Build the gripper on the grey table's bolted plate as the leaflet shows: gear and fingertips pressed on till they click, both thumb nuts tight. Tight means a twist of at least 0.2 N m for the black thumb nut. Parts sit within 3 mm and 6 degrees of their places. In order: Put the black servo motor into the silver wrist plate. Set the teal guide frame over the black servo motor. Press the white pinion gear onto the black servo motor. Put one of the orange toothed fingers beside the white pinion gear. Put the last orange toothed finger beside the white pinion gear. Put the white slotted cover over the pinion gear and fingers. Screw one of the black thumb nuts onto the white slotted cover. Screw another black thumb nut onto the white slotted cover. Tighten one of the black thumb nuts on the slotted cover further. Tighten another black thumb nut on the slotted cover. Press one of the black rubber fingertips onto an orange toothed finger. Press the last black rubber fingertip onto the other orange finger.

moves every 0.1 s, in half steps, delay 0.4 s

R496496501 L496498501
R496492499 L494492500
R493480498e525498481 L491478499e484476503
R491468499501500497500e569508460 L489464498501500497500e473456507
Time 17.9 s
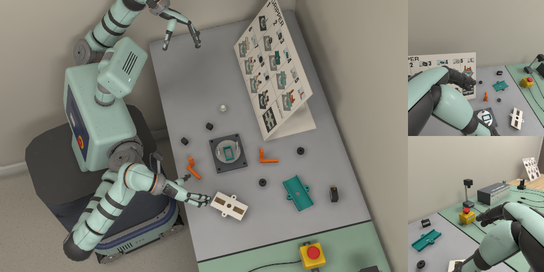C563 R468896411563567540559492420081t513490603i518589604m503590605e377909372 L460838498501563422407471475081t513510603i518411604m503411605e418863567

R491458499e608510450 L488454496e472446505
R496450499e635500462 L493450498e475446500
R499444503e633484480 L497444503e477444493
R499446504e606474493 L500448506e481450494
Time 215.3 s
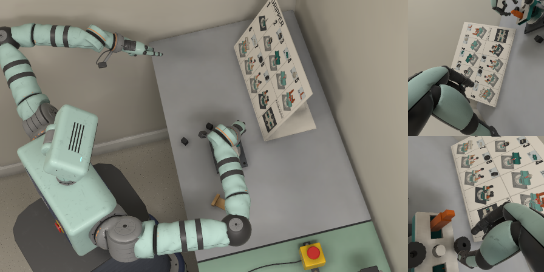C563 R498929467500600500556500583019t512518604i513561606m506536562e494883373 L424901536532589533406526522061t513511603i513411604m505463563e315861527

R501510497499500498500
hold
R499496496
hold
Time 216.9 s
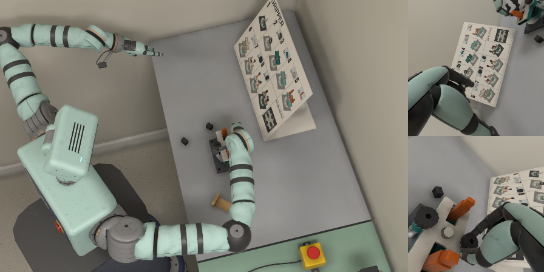C563 R498934467500600500504500600012t513522605i512556606m506536562e494888370 L424901536532589533406526522061t513511603i513411604m505463563e315861527

R497496497500504500500m500500497
R497496497500520500500m500500497
R497496497500536500500m500500497
R497496497500542500500
R497496497500544500500m500500497
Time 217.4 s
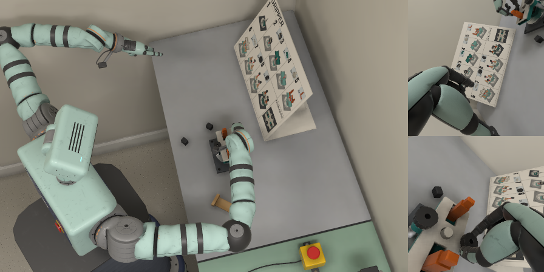C563 R498934467500600500504500600009t513524604i513554605m506536560e494888370 L424901536532589533406526522061t513511603i513411604m505463563e315861527

R497496499500546500500
R499496498500544500500
R499496496500526500500t513535482i507464479m500501498
hold
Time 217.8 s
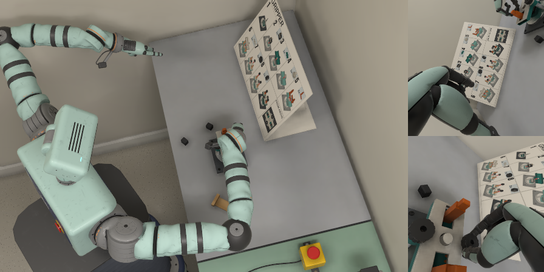C563 R497934467500600500531500595008t509525604i513554605m506536556e494886370 L424901536532589533406526522061t513511603i513411604m505463563e315861527

R501496496500502500500t517535481
hold
hold
R499496496499516498500
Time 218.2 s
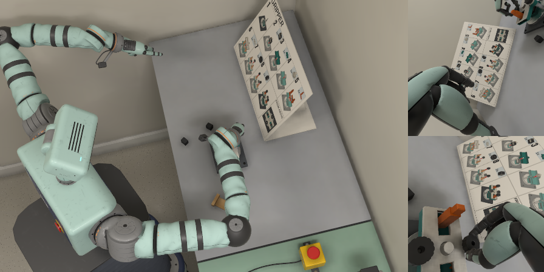C563 R497934467500600500553500585007t504525603i514552605m506537554e494885373 L424901536532589533406526522061t513511603i513411604m505463563e315861527

R501496496500532500500t518536481i507466480
R501496496500536500500
R501496496498534501500
R499496496498522501500t519536480
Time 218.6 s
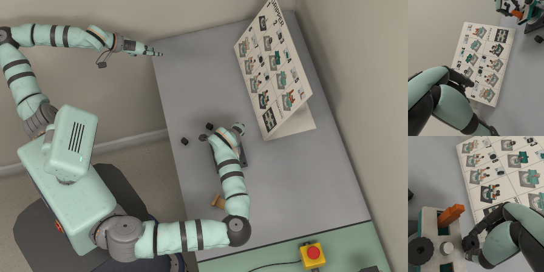C563 R497934467500600500555500584008t505525603i514552605m506537553e494885373 L424901536532589533406526522061t513511603i513411604m505463563e315861527

hold
hold
R500496494500516500500t520537479
R500496494500532500500
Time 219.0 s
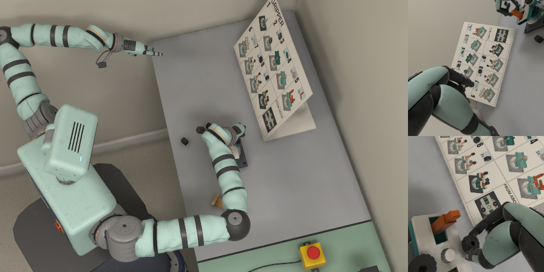C563 R497934468500600500573500568008t505525603i514552605m506537553e494884377 L424901536532589533406526522061t513511603i513411604m505463563e315861527

R499496496500538500500
R499496496500536500500
R499496496498522501500t520537479
hold
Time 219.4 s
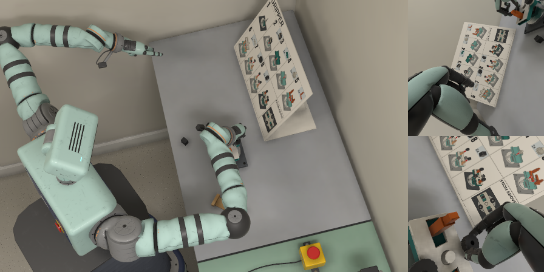C563 R498934467500600500579500561008t506524603i514553605m506537553e494884378 L424901536532589533406526522061t513511603i513411604m505463563e315861527

R498496494500504500500
hold
hold
R498496494498518501500
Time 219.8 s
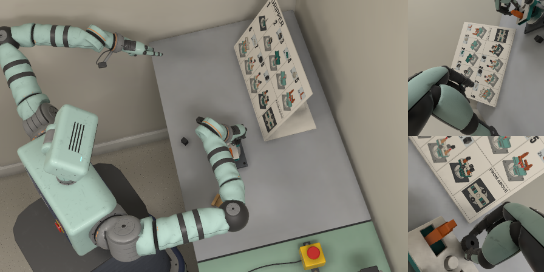C563 R498934468500600500589500545008t506524603i514552605m506537553e493883383 L424901536532589533406526522061t513511603i513411604m505463563e315861527

R498496494498532501500
R499496496500538500500
R499496496500536500500
R498496494500524500500
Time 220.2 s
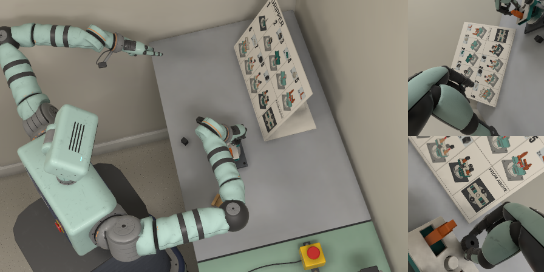C563 R498934467500600500592500540008t507524604i514553605m506537553e493882384 L424901536532589533406526522061t513511603i513411604m505463563e315861527

hold
hold
R498496494498518501500
R498496494498532501500
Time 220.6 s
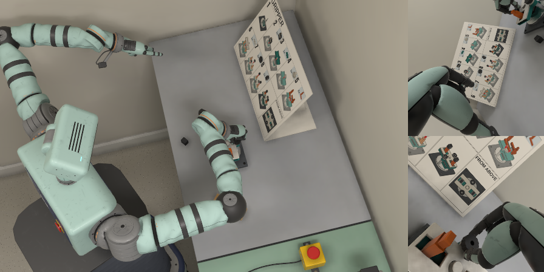C563 R498934467500600500598500519008t506524603i514552605m506537553e491881389 L424901536532589533406526522061t513511603i513411604m505463563e315861527

R498496494500538500500
R498496494500538500500
R497496492498524501500
hold
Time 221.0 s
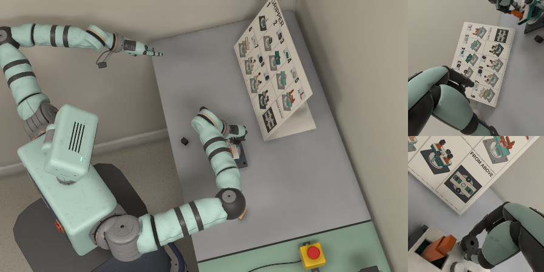C563 R498934467500600500599500510008t506524603i514552605m506537553e491880391 L424901536532589533406526522061t513511603i513411604m505463563e315861527

hold
R497496492501504502500
hold
Rt519531487i504472485
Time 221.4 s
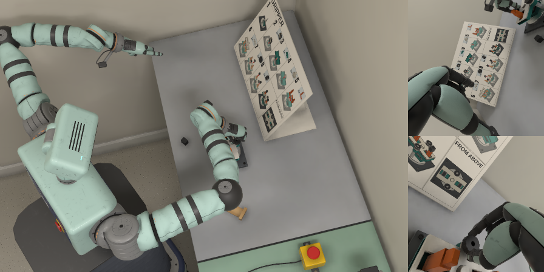C563 R498934468501600500600499491007t502525603i515551605m506537553e489877396 L424901536532589533406526522061t513511603i513411604m505463563e315861527

R497496491498498501500t508511498i500490497
R497496491498492501500t500499500i500501500
R497496491499490503500t501499500i500501500
R497496491499490503500t501498500i500502500
R497498491501492502500t501497500i500501500
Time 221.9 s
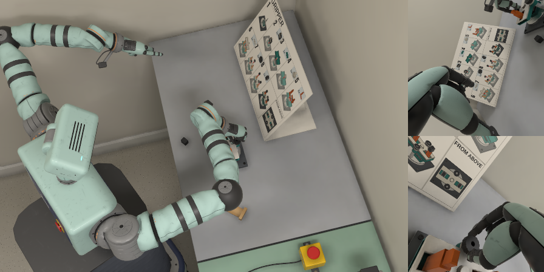C563 R498934468501600501600499491007t502525603i515551605m506537553e489877396 L424901536532589533406526522061t513511603i513411604m505463563e315861526

Rt502494500i499504499m500500501
R499498496t506495501i499505499m500499505
Rt508497501i498506499m500499506
Rt507499501i497502500m500499506
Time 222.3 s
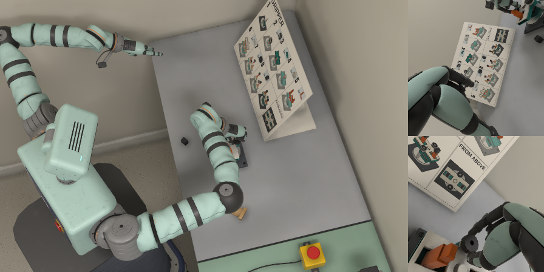C563 R498933467501600500600499498011t502523603i516555606m506537553e490878394 L424901536532589533406526522061t513511603i513411604m505463563e315861527

Rt505500501i498500500m499500505
R499498496500492500500
R499498496500452500500i500499500
R499498498500408500500t501501500
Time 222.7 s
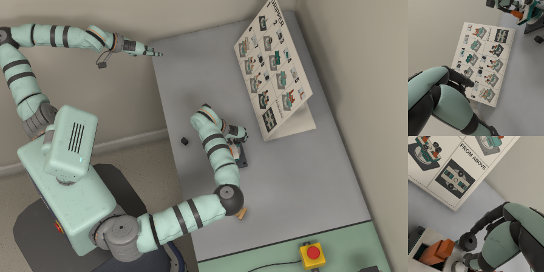C563 R498934467500600500600500500018t507518603i515561605m506536557e490878394 L424900535532589533406526522061t513511603i513411604m505463563e315861527

R501498496500390500500
R501496496503386501500t501500500
R499496496503386501500
R497496499503386501500
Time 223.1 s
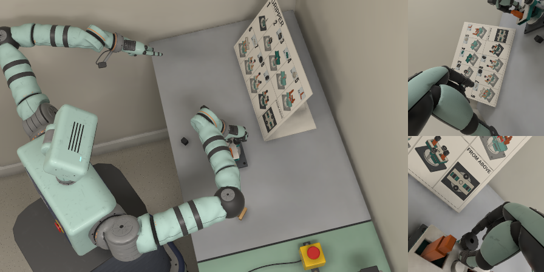C563 R498934467499600499597501525018t512518604i513561605m505536562e492882385 L424901536532589533406526522061t513511603i513411604m505463563e315861527

R500496500503386501500
R502494499503396501500t500502500i500498500
R502494499504436501500t500504500i500496500
R498496501504476501500t500504500
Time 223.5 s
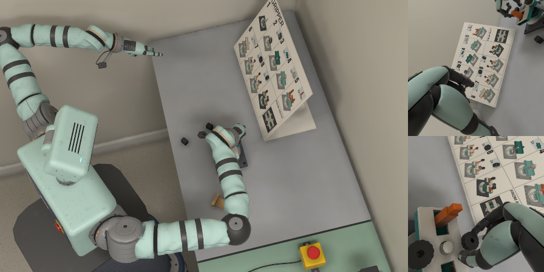C563 R497934466500600498553501585017t513519604i513561605m505536562e494886373 L424900535532589533406526522061t513511603i513411604m505463563e315861527

Rt500504500i500496500
R499496496t500499500i500496500
Rt500501500i499500500
Rt501515496i502486496m500500499
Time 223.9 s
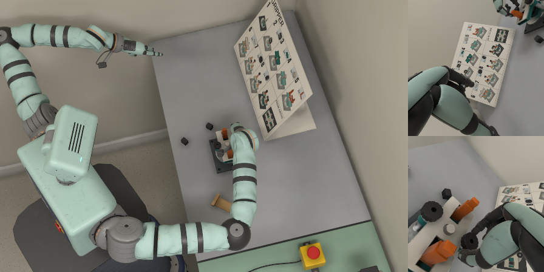C563 R498934467500600500485500599015t513520604i513559605m505536562e494889372 L424901536532589533406526522061t513511603i513411604m505463563e315861527

Rt503529489i505473488m501500498
R499496498500504500500t505537482i507465481m501500497
R499496498500520500500t504535482m500500497
R499496496500538500500t503536481i507466481m500500497
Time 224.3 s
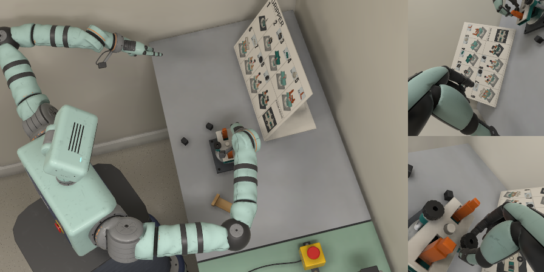C563 R498934467500600500483500598014t513521604i513558606m505536562e494890372 L424900535532589533406526522061t513511603i513411604m505463563e315861527

R495496498500544500500m500500497
R496496499500544500500t504535482
R497496499500544500500t507535482m500500497
R497496499500542500500t508533484i505468484
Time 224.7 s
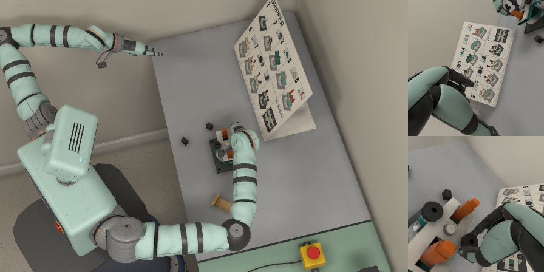C563 R498934467500600500489500599009t514524604i513555604m506536559e494889371 L424901535532589533406526522061t513511603i513411604m505463563e315861527

R499496498500526500500t510526489i504475489m500500498
R499496498t511519494i502482494m500500498
Rt512518494i502483494m500501498
Rt513523491i503480492m500501499
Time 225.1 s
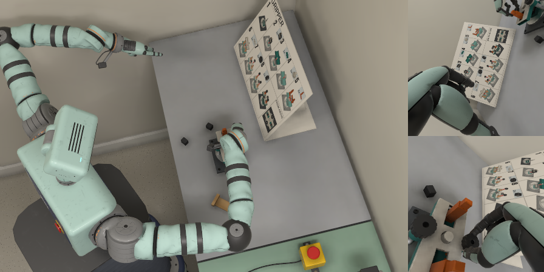C563 R497934467500600500523500597008t508525604i514555605m506536556e494886370 L424900535532589533406526522061t513511603i513411604m505463563e315861527

R499496496500504500500t513529488i503475488m500501500
R499496498500516500500t513532485i503471485
R499496498500530500500t513534483i504468483
R499496496500536500500t514536481i506468482
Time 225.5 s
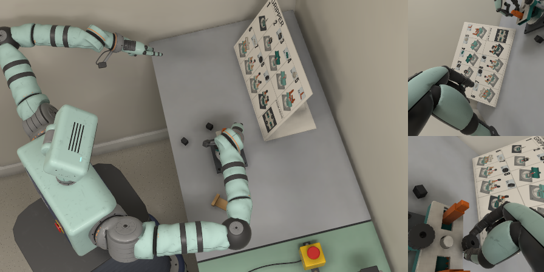C563 R497934467500600500534500594009t507524604i515554605m506537553e494885371 L424901536532589533406526522061t513511603i513411604m505463563e315861527

R499496496500534500500
R501496496499522498500t517536480
hold
Rt520536480i505469483
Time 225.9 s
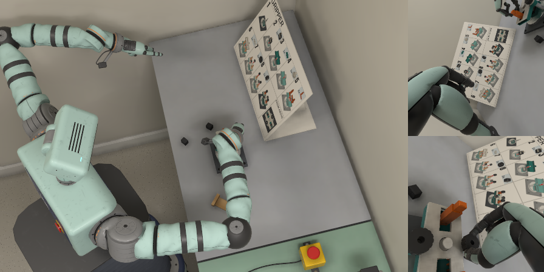C563 R497934467500600500545500589008t506525603i514553605m506537553e494885372 L424901536532589533406526522061t513511603i513411604m505463563e315861527

R501496496500502500500
hold
R501496496500504500500t521536480
R501496496500516500500
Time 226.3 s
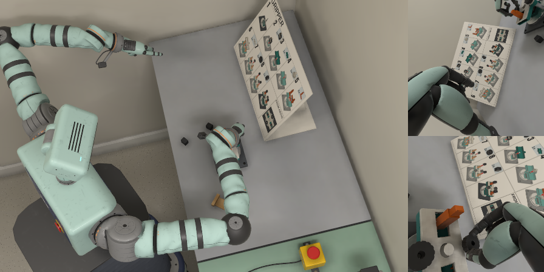C563 R497934467500600500558500581007t504526603i515553604m506537553e494885374 L424901536532589533406526522061t513511603i513411604m505463563e315861527

R501496496500530500500t522537479i505469483
R501496496500538500500
R501496496500536500500
R502496495499524498500
R502496493
